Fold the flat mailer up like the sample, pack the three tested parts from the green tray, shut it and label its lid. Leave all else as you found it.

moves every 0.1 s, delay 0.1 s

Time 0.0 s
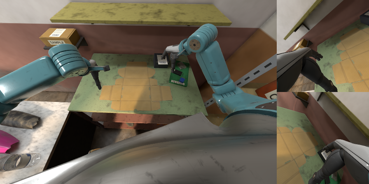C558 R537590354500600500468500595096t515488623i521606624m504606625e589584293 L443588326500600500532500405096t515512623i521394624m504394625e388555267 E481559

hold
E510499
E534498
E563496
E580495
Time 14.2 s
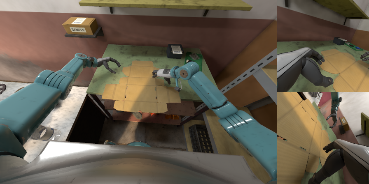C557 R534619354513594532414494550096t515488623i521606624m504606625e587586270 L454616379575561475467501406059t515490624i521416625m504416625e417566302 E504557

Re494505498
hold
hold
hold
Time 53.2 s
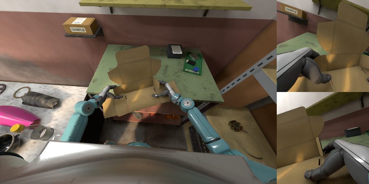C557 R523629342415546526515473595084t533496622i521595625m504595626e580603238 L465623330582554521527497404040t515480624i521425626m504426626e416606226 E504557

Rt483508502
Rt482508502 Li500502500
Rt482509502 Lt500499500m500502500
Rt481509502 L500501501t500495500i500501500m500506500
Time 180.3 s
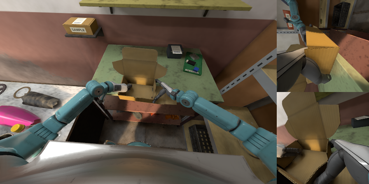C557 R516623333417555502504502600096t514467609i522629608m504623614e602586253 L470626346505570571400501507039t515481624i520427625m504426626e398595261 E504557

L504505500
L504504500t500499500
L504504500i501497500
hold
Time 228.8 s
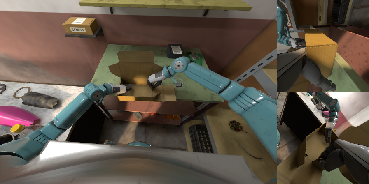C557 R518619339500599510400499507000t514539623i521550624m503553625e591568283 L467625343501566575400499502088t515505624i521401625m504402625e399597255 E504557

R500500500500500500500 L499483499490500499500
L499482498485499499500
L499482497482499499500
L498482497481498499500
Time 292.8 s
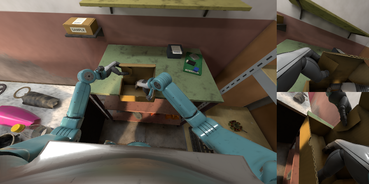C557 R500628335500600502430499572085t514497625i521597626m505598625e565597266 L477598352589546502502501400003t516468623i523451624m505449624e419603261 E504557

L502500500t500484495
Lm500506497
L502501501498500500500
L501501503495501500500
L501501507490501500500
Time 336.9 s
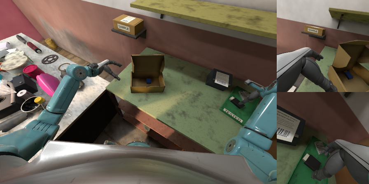C557 R650615312500600501590500544067t515505625i521586625m504588626e590597247 L465599354578562504504502400096t515512623i521399626m504394625e399594264 E504557

R503516502500499500500t500503500i500494501m500495500
R503518502i500495500m500495500
R502518501500499500500t500503499i500495500m500495500
R501517500t500503500i500495500m500495500
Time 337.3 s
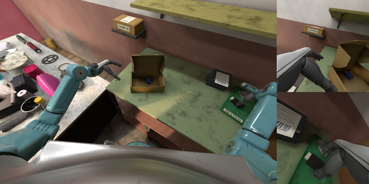C557 R651623313500600500589500545056t515508625i521579625m504581625e589597246 L465599354578562504504502400096t515512623i521399626m504394625e399594264 E504557

R501514500t500504500i500495500m500495500
R500510500t500505500i500495500m500495500
R500505500t500505500i500494500m500495500
R500502500t500505500i500495500m500495500
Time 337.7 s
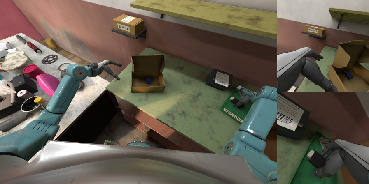C557 R651627313500600501589500545047t515513625i521574626m504575625e588598245 L465599354578562504504502400096t515512623i521399626m504394625e399594264 E504557

Rt500505500i500494500m500495500
Rt500505500i500494500m500495500
Rt500505500i500494500m500495500
Rt500501500i500499500m500495500
Rt500508499i500495498m500499499
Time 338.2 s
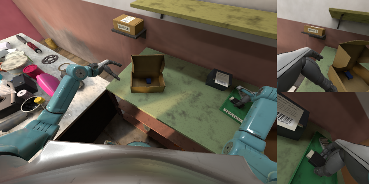C557 R652627313500600501589500545037t515516625i521568626m504569626e588598245 L465599354578562504504502400096t515512623i521399626m504394625e399594264 E504557

Rt501515497i500490497m500498498
Rt501521496i499487496m500496498
hold
Rt502520496i499487497m500494499
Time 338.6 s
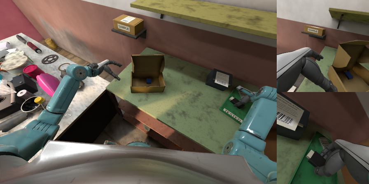C557 R651627313500600501589500545035t515518624i521567625m504569625e588598245 L465599354578562504504502400096t515512623i521399626m504394625e399594264 E504557

hold
R500500500m500494498
R500498500
R499490498
R499480497
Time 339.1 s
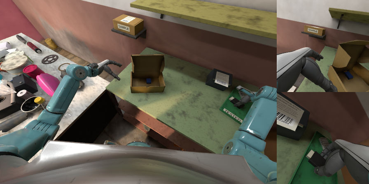C557 R651627313500600500589500545035t515518624i521567626m504568625e588598245 L465599354578562504504502400096t515512623i521399626m504394625e399594264 E504557

R497474494
R496473493
R496480494
R498489497
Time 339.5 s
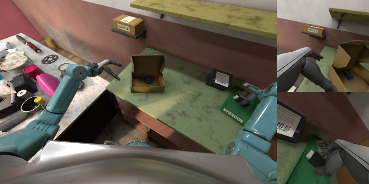C557 R650616310500600501589500545035t515518624i521567626m504568625e589597245 L465599354578562504504502400096t515512623i521399626m504394625e399594264 E504557

hold
R500499500
hold
hold
hold
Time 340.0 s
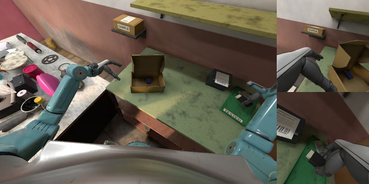C557 R649615310500600500589500545035t515518624i521567626m504568625e589597245 L465599354578562504504502400096t515512623i521399626m504394625e399594264 E504557

hold
hold
hold
hold
hold
hold
hold
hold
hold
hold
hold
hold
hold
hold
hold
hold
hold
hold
Rt501520496
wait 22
R497499500500499500500
R490499501
R474497504500496500500
R459495506500493500500
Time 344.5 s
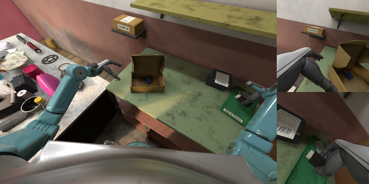C557 R646614310500600500588500547035t515518624i521567626m504568625e587598245 L465599354578562504504502400096t515512623i521399626m504394625e399594264 E504557

R450493509499491500500
R447492511499490501500
R447490512499488501500
R447489513499487501500
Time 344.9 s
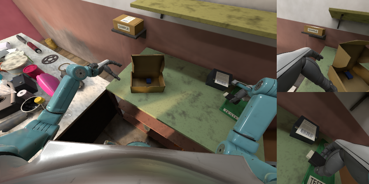C557 R628612314500600500582500557035t515518624i521567626m504568625e581601244 L465599354578562504504502400096t515512623i521399626m504394625e399594264 E504557

R447489513499487501500
R446489514500487501500
R446489513500487501500
R446489513499486501500e495499509
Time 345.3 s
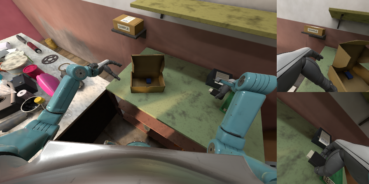C557 R605607319500600499570501571035t515518624i521567626m504568625e575603247 L465599354578562504504502400096t515512623i521399626m504394625e399594264 E504557

R446491512499485501500e501497508
R447493510499485501500e498498509
R445494509500485501500e499497510
R444495508499485501500e496497511
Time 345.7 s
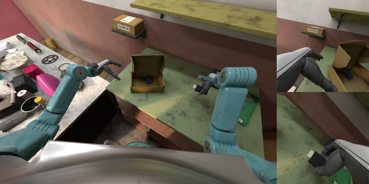C557 R582603324500600498553502584035t515518624i521567626m504568625e573602251 L465599354578562504504502400096t515512623i521399626m504394625e399594264 E504557

R445497507499484501500e496496512
R445499506499484501500e495496513
R445500506500484501500e496495514
R445501507500484501500e497494517
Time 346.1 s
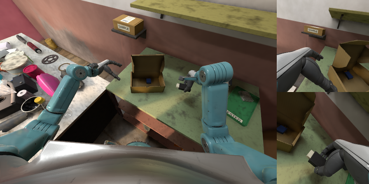C557 R558602327500600496533503594035t515518624i521567626m504568625e571601256 L465599354578562504504502400096t515512623i521399626m504394625e399594264 E504557

R446501509499484501500e498490521
R449501513499484501500e498487524
R453502518499486501500e497485526
R457503522500488502500e498483528
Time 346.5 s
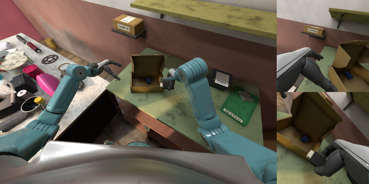C557 R535602331501600495510504599035t515518624i521567626m504568625e570597265 L465599354578562504504502400096t515512623i521399626m504394625e399594264 E504557

R465507528500492502500e499481527
R475512531500496501500e499481524
R489521529e500489512
R500529523e501499501
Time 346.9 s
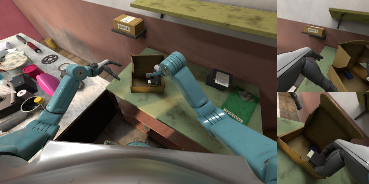C557 R520605342501600495497506600035t515518624i521567626m504568625e569589276 L465599354578562504504502400096t515512623i521399626m504394625e399594264 E504557

R507533515
R508532509
R506528504
R504523502
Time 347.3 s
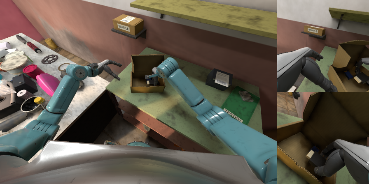C557 R521618349500600495497505600035t515518624i521567626m504568625e569589275 L465599354578562504504502400096t515512623i521399626m504394625e399594264 E504557

R502517501
R501511500
R500506500
R500503500
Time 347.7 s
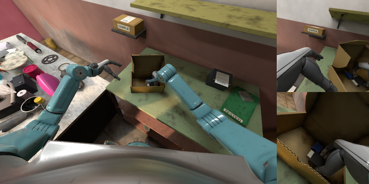C557 R522626349500600495497505600035t515518624i521567626m504568625e569592272 L465599354578562504504502400096t515512623i521399626m504394625e399594264 E504557

hold
hold
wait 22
Rt501516497i500489497m500496499
Rt500506499i500496499m500498499
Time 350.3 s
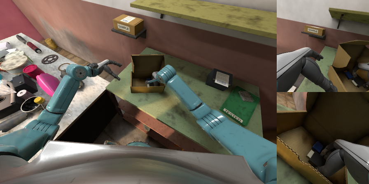C557 R522627349500600495497505600035t515518624i521567626m504568625e569592272 L465599354578562504504502400096t515512623i521399626m504394625e399594264 E504557

Rt500499500i500501500m500501500
Rt500499500m500501500
Rt500499500i500502500m500502500
Rt500498500i500502500m500502500
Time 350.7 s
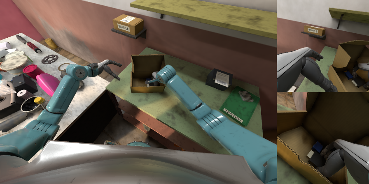C557 R522626349500600495497505600039t515515624i521569626m504570625e569592272 L465599354578562504504502400096t515512623i521399626m504394625e399594264 E504557

Rt500496500i500506500m500506500
Rt500491500i500513500m500512500
Rt500487500i500517499m500516500
Rt500484500i500519499m500518500
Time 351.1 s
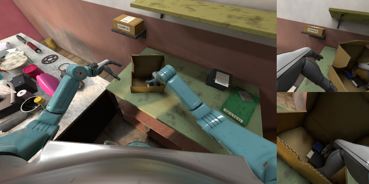C557 R522626349500600495497505600059t515507625i521582626m504582625e569592272 L465599354578562504504502400096t515512623i521399626m504394625e399594264 E504557

Rt501487500i500515500m500515500
Rt501491500i500509500
Rt501495499
Rt500496499
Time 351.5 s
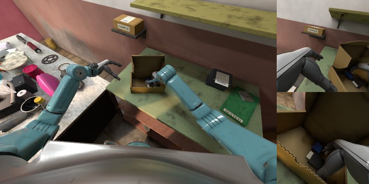C557 R522626349500600495497505600085t515496625i521597625m504595625e569592272 L465599354578562504504502400096t515512623i521399626m504394625e399594264 E504557

Rt500499499
Rt500503501i500496501m501500500
Rt500509502i500493501m500498500
hold
R500498500t500498499i500503499m500502500
R500494500i500506499
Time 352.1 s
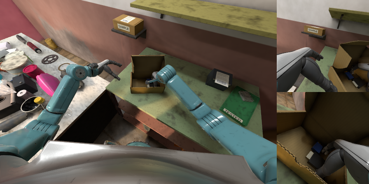C557 R522626349500600495497505600075t515503626i521591626m504594625e569592272 L465599354578562504504502400096t515512623i521399626m504394625e399594264 E504557

R500488500
R499479500500501500500
R498470500500502500500
R496464497501506501500e498490511
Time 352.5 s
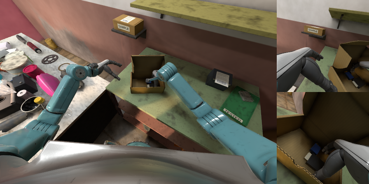C557 R522620349500600495498505600085t515497625i521597625m504597625e569590275 L465599354578562504504502400096t515512623i521399626m504394625e399594264 E504557

R494463490501510501500e502488512
R497471478502513501500e504495504
R504482466502514501500
R518491464501514501500
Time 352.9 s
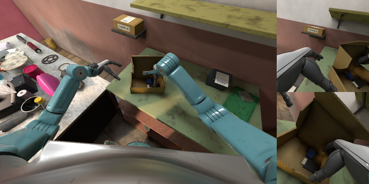C557 R521606343498600498513502599084t515497625i521597625m504597625e570588276 L465599354578562504504502400096t515512623i521399626m504394625e399594264 E504557

R532494470501514501500
R543495480501515501500
R550494489502515501500
R554494496502516501500
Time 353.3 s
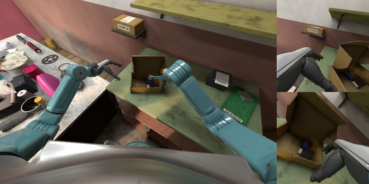C557 R532603332496600501531500595085t515497625i521597625m504597625e577591269 L465599354578562504504502400096t515512623i521399626m504394625e399594264 E504557

R556494499501516500500e529495486
R556495500501516500500e528494486
R556495500502516501500e526494484
R556496500503516501500
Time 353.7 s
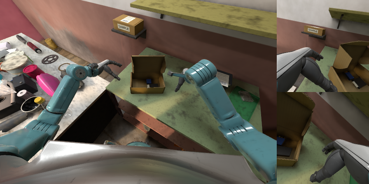C557 R558601331495600505555498584085t515497625i521597625m504597625e591590260 L465599354578562504504502400096t515512623i521399626m504394625e399594264 E504557

R557497499503516501500
R557499497502517501500
R556499496502517501500
R556501495502516501500
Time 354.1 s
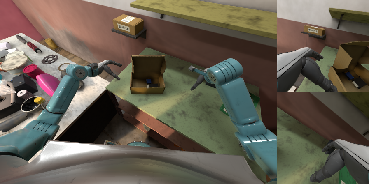C557 R580600331494599510571497570085t515497625i521597625m504597625e598588254 L465599354578562504504502400096t515512623i521399626m504394625e399594264 E504557

R556502493502516500500e518492480
R556503492502517500500
R555503491502516501500
R555505491502516501500
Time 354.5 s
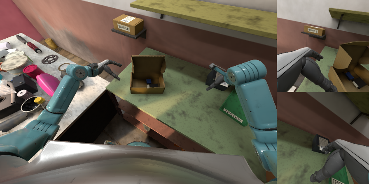C557 R604600328496599514586497550085t515497625i521597625m504597625e605585246 L465599354578562504504502400096t515512623i521399626m504394625e399594264 E504557

R555506491503516501500
R555507491503517501500
R555508491502517500500e507494492
R555509492502516500500e507494496
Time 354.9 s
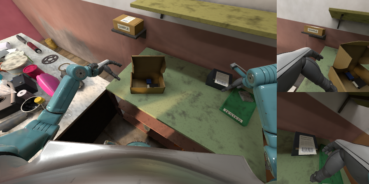C557 R627603325497598518596498528085t515497625i521597625m504597625e608584240 L465599354578562504504502400096t515512623i521399626m504394625e399594264 E504557

R555510493502516501500e502498502
R554512495502517501500e499499510
R553514499502517500500
R549516504503515500500
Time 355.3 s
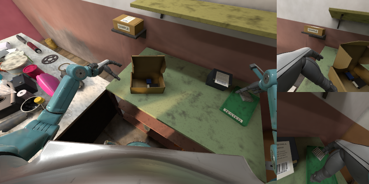C557 R651607321500598521600499504085t515497625i521597625m504597625e610582241 L465599354578562504504502400096t515512623i521399626m504394625e399594264 E504557

R543517508502514500500
R529513508501510500500
R515507507501505500500
R505503504501502499500
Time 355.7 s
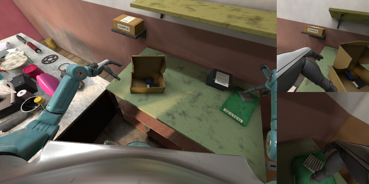C557 R669613323503597523599501485085t515497625i521597625m504597625e610578251 L465599354578562504504502400096t515512623i521399626m504394625e399594264 E504557

hold
hold
hold
hold
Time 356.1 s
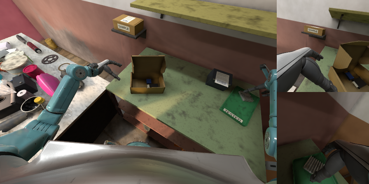C557 R671614325504597524599500483085t515497625i521597625m504597625e609578253 L465599354578562504504502400096t515512623i521399626m504394625e399594264 E504557

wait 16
R500502500t500502500i500497500m500498500
R501505501t500504500i500495500m500495500
R502511503i500495500
R502516505500499500500t500504500i500495500m500495500
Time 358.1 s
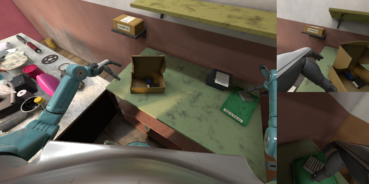C557 R671615325504597524599500483080t515499625i521594625m504595625e609578253 L465599354578562504504502400096t515512623i521399626m504394625e399594264 E504557

R502518505t500504500i500495500m500495500
R502518503t500504500i500495500m500495500
R501517502t500504500i500495500m500495500
R500514501t500504500i500495500m500495500
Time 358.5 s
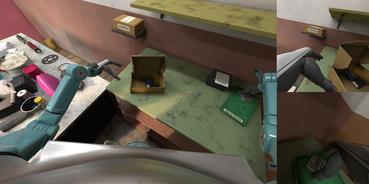C557 R672623326504597524599500484068t515504625i521587625m504588625e607579256 L465599354578562504504502400096t515512623i521399626m504394625e399594264 E504557

R500509500t500504500i500495500m500495500
R500505500t500504500i500495500m500495500
Rt500504500i500495500m500495500
Rt500504500i500495500m500495500
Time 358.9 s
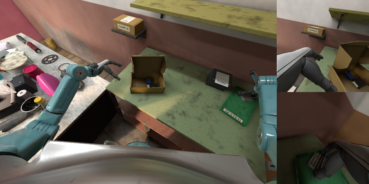C557 R672626327504597524599500484059t515508625i521581625m505583625e607579256 L465599354578562504504502400096t515512623i521399626m504394625e399594264 E504557

Rt500504500i500495500m500495500
Rt500504500i500495500m500495500
Rt500499500i500498500m499495500
Ri500501500m499495500
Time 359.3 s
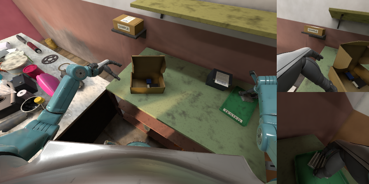C557 R672626327505597524599499484051t515511625i521576625m505578625e607579256 L465599354578562504504502400096t515512623i521399626m504394625e399594264 E504557

Ri500501500m500495500
Rt500501500i500499500m500501500
Rt500509499i500494499m500499499
Rt501517498i500490498m500497499
